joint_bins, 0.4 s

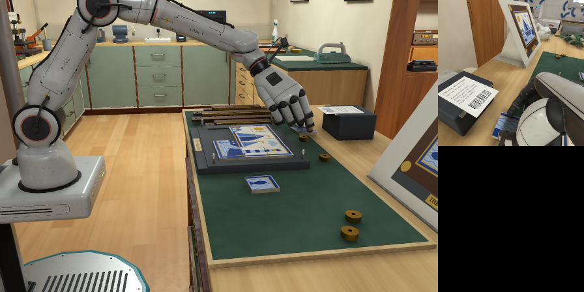R joints -7 26 85 -65 59 110, 809 -38 38, 50 8 -86, 15 -99 -1, 17, tips 22 39 177, 22 94 178, 9 61 100, -14 57 89, -30 56 80. Torso joints 330. Base. Camera 428 -999 346, 12 93 -36, 99 -13 1

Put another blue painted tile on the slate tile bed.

128 127 127 129 129 126 5 128 126 129 128 129 129 128 128 124 128 129 124 128 129 125 128 128 128 128
